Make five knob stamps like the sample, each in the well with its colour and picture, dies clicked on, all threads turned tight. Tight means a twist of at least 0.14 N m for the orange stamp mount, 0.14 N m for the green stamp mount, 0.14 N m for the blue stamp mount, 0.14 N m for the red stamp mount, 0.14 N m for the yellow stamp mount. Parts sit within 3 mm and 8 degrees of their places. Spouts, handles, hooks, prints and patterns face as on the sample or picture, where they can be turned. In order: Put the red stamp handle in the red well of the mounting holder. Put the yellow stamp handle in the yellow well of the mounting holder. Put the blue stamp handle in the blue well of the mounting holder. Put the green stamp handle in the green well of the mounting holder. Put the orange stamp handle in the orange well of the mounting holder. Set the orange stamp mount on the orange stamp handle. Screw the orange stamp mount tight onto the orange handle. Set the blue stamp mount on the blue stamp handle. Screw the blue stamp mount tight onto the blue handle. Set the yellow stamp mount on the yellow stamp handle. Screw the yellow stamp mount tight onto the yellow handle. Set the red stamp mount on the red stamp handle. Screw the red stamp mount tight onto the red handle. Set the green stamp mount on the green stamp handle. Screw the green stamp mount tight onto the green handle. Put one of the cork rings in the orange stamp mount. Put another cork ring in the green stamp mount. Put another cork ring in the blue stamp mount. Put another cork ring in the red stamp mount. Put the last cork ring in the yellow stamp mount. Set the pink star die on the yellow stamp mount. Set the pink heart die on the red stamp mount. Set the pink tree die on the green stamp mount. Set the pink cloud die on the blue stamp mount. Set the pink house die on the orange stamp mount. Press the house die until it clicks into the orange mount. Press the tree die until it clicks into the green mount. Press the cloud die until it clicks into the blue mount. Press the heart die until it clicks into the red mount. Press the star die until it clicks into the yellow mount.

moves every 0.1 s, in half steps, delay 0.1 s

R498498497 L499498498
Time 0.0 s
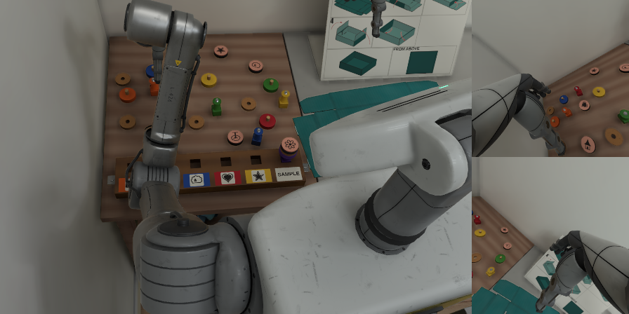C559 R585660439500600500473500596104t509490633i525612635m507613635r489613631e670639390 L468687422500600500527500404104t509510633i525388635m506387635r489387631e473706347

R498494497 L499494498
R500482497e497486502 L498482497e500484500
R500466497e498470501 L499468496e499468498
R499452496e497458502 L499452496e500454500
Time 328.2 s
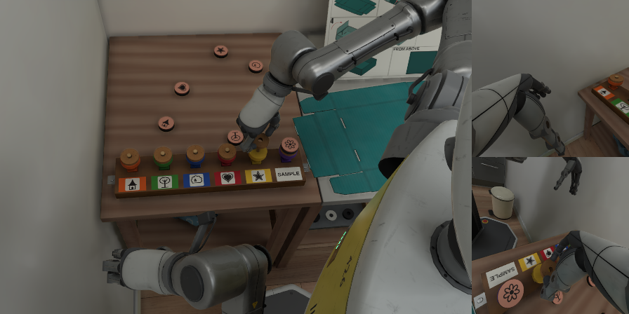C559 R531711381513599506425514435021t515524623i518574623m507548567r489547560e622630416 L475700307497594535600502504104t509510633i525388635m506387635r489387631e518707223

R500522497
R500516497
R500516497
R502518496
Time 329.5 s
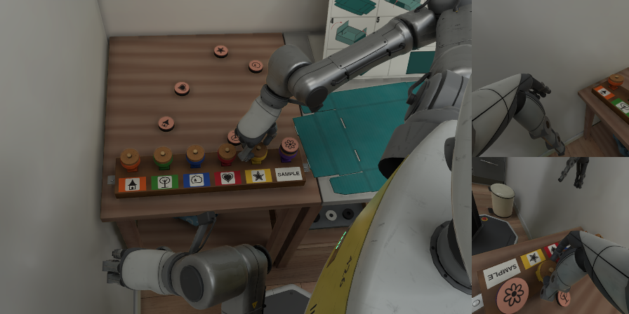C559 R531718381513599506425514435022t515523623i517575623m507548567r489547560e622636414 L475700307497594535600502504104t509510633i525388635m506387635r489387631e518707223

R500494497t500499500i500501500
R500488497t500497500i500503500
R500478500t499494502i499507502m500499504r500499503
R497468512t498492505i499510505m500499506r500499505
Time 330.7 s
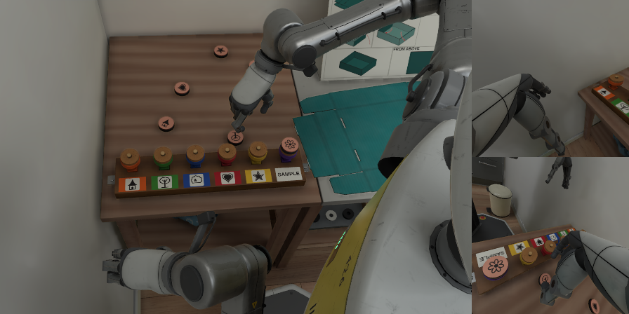C559 R527708395513599506425514435036t513514627i516587628m507547580r489544571e619623418 L475700307497594535600502504104t509510633i525388635m506387635r489387631e518707223

hold
R500498497i500502501m500500501
Rt499495504i501508505m499501513
Rt497486507i504516508m498514537
Rt496480506i505521505m499546550
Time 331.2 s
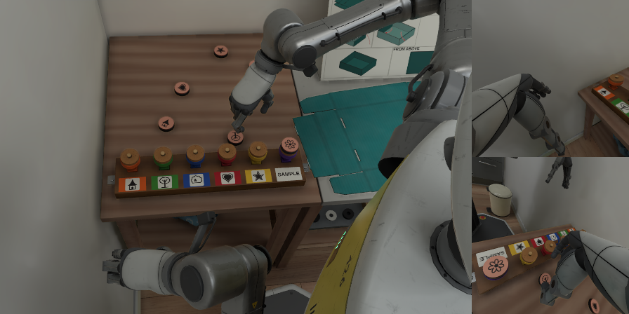C559 R527707395513599506425514435042t513511629i517593632m506547588r489544571e618623418 L475700307497594535600502504104t509510633i525388635m506387635r489387631e518707223

Rt497482502i507515501m501560539
Ri506508499m502543517
Rt499495499m502526503
hold
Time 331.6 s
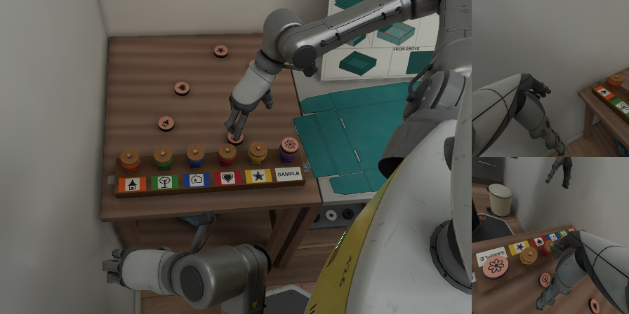C559 R527707395513599506425514435099t509492634i524611635m506602635r489544571e618623418 L475700307497594535600502504104t509510633i525388635m506387635r489387631e518707223

Rt500499500
hold
R498500507501508502500t501506501i500494501m500497500
R496504524502524503500t501509501i500490501m500493500
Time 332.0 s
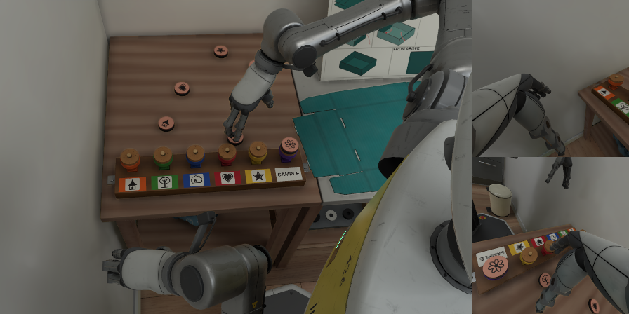C559 R527708395513599506425514435104t509490633i526612635m507613636r489544571e619623418 L475700307497594535600502504104t509510633i525388635m506387635r489387631e518707223

R490508546502534503500t502511501i500488501m500490500
R487512564504538502500i500489500m500489500
R481516579504540502500i500490500m500489500
R478518589504540505500i500497500m500490500
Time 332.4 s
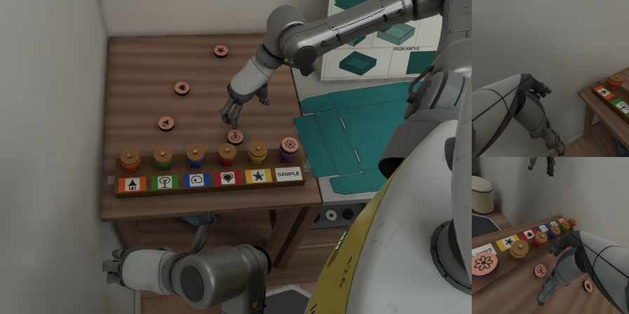C559 R525709404513599504413513452084t510501635i525599636m507603636r489544571e620623417 L475700307497594535600502504104t509510633i525388635m506387635r489387631e518707223

R476518593504538505500t498487498i500497500m500496500
R479518593504538505500t499494500i500500499
R478520594504538505500t500506500i500497500m500498499r500500499
R478520594504538505500t500500499i501500500m500498500r500499500
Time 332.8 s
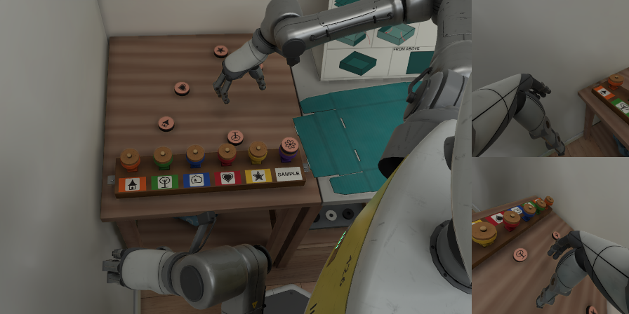C559 R520714425511599502402511481083t509495634i525593635m507595636r489544571e619631417 L475700307497594535600502504104t509510633i525388635m506387635r489387631e518707223

R478518594505538503500t500499499i500499500r500500501
R478518594505540506500t500500499r500500501
R478518594505540506500t501507500
R478518594504540505500t502510500
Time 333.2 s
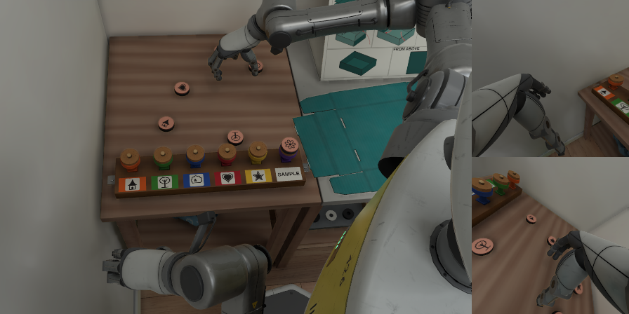C559 R516718443509600501401509505079t510497634i526592635m507593636r489543572e615637416 L475700307497594535600502504104t509510633i525388635m506387635r489387631e518707223

R478518594504538505500t500503500
R478520594505538506500t500503500i500497500m500497499r500500499
R479520590505538506500i501500500m500500499
R482522580504540505500t501505500i500501500
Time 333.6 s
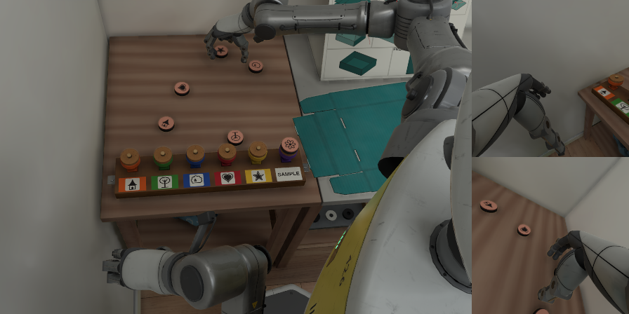C559 R511723465505600499407505536070t511505634i525591635m507591635r489543571e604648416 L475700307497594535600502504104t509510633i525388635m506387635r489387631e518707223

R485520565502540506500i500499500m500499500
R489520547503538508500t500501500i500501500m500501500
R494514528505530506500t500501500i500499500m500500501
Ri500501500r500500501
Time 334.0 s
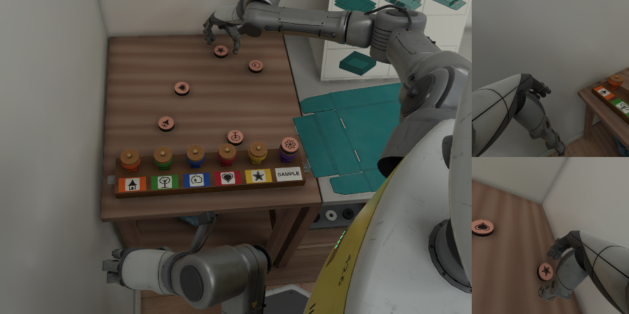C559 R508728478500600499420501560067t512509634i526592635m507592635r489543571e597656413 L475700307497594535600502504104t509510633i525388635m506387635r489387631e518707223

R499500498
hold
hold
hold
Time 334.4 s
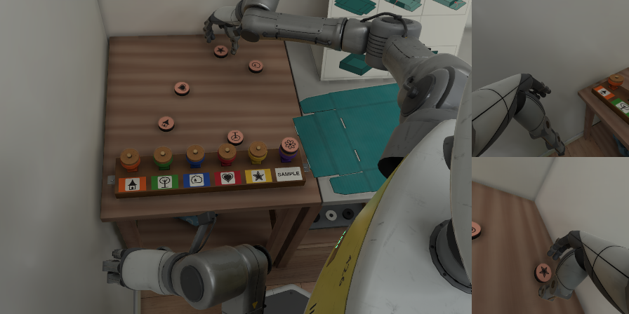C559 R507729479500600500422500563067t512509634i526592635m507592636r489543572e597657413 L475700307497594535600502504104t509510633i525388635m506387635r489387631e518707223

hold
R502494499
hold
R499496498500502500500
hold
R500496497500500500500
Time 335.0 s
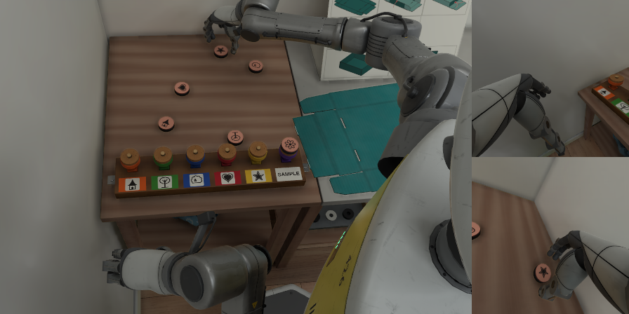C559 R507729479500600500422500563067t512509634i526592635m507592636r489543572e597658413 L475700307497594535600502504104t509510633i525388635m506387635r489387631e518707223

R503500498t500502500i500498500m500498499
R503512498t501505500i500494500m500494499
R503526498501500502500t501508500i500491500m500491500
R502530499t502510500i500490500m500490500
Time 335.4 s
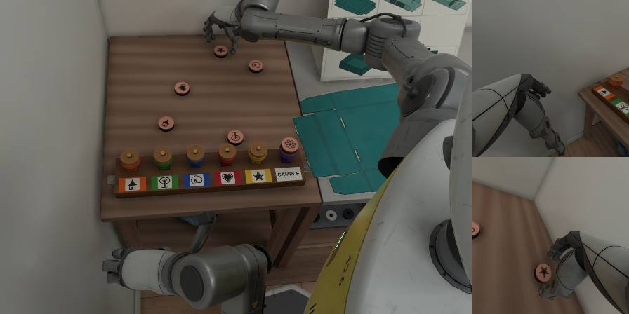C559 R507730479500600500422500563060t512512634i526588635m507588635r489543572e596659412 L475700307497594535600502504104t509510633i525388635m506387635r489387631e518707223

R500526497t502511500i500489500m500489500
R500512497t502510500i500495500m500495500
Rt500502500i500495500m500495500
Rt500499500i500499500m500499500
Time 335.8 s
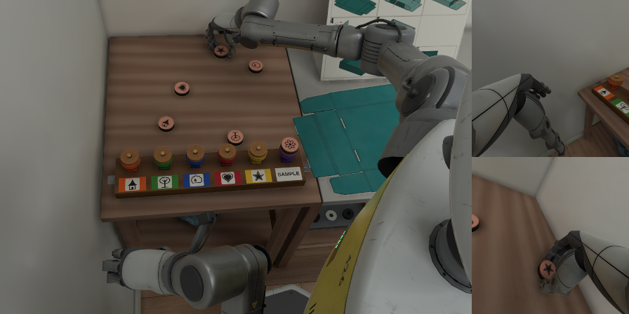C559 R507735479499600500422499563040t514522634i526578635m507578635r489543572e595661411 L475700307497594535600502504104t509510633i525388635m506387635r489387631e518707223

R500500497t500503499i500497499m500497499r500500498
R500490497t500509498i499495499m500495498r500500497
R502476493500498500500t501512498i499495499r500500497
R507466474500486500500t500511498r500500497
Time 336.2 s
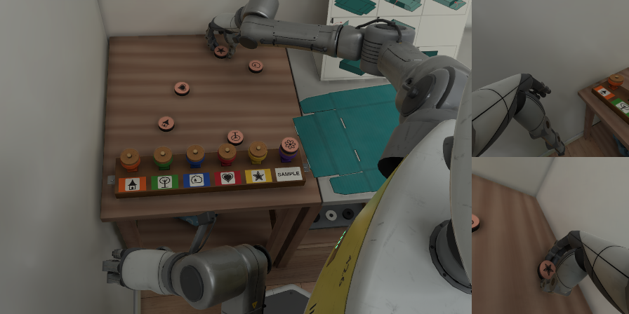C559 R507734479499600501422499563037t514523634i526576635m507576635r489543569e596660412 L475700307497594535600502504104t509510633i525388635m506387635r489387631e518707223

R514462450500476500500t501512498i499494499m499494499r500500497
R522462421500470500500t500512498r500500497
R524464402500470500500t500512498i500493499r500500497
R527466389500468500500t500512498m500494498r500501497
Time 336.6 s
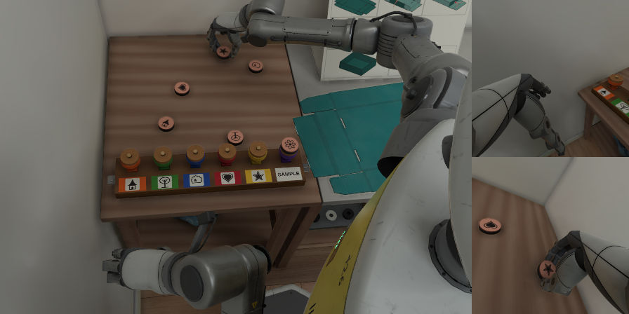C559 R510727468500600501413499549036t514523634i525576635m506576635r489544566e609653412 L475700307497594535600502504104t509510633i525388635m506387635r489387631e518707223

R527468389498468501500t500512498r500501497
R527470389497468500500t500512498i499494499r500501497
R527470389497468500500t500512498
R529470388499468498500t500512498r500501498
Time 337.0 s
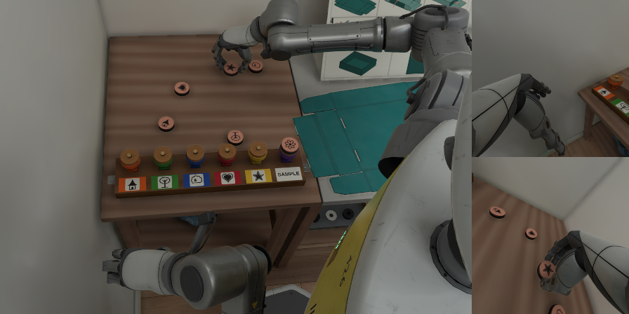C559 R516721446499600502404499529036t514523634i526575635m506575635r489545562e622645411 L475700307497594535600502504104t509510633i525388635m506387635r489387631e518707223

R529470388499470498500t500512498
R528470386497470500500t500512498r500502499
R528470386497468500500t500512498
R529470388497468500500t500512498
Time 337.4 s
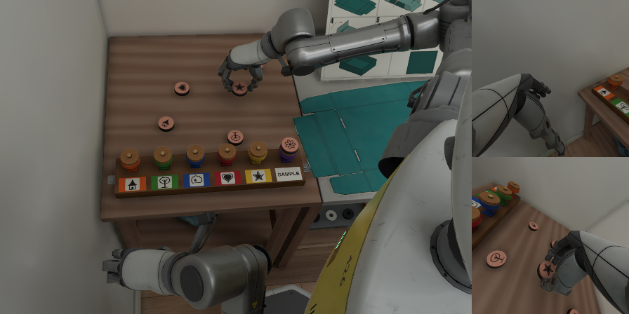C559 R521715423499600502400499508036t514523634i526575635m506575635r489546560e630636410 L475700307497594535600502504104t509510633i525388635m506387635r489387631e518707223

R527470389499468498500t500512498
R526470388499468498500t500512498
R526472388497468500500t500512498
R527476395497468500500t500512498
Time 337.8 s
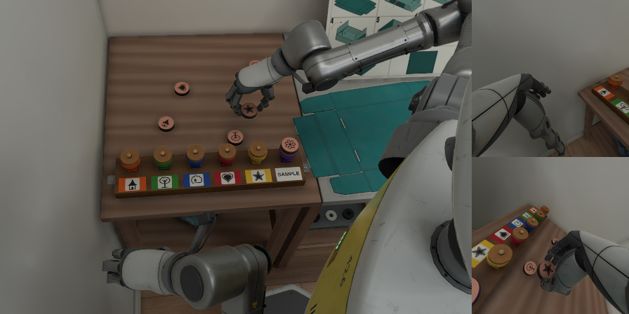C559 R526710404500600502401500488036t514523634i526575635m506575635r489547560e633630409 L475700307497594535600502504104t509510633i525388635m506387635r489387631e518707223

R524480407497464500500t500512498
R514488440499446498500t500512498
R506496475499426498500t500512498e421404552
R500498500500416497500t500512498e416424549
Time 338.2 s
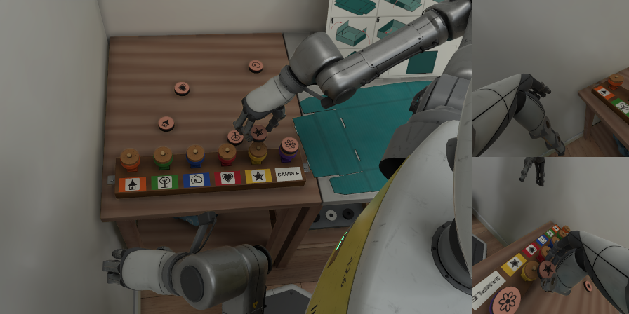C559 R530706386499600501408500460036t514523634i526575635m506575635r489547560e632622412 L476699307497594535600502504104t509510633i525388635m506387635r489387631e518707223

R500496503499412498500t499512498
R502494496499410498500t499512498
R504494479497426500500t499512498
R507498467499450498500t499513498m500495499
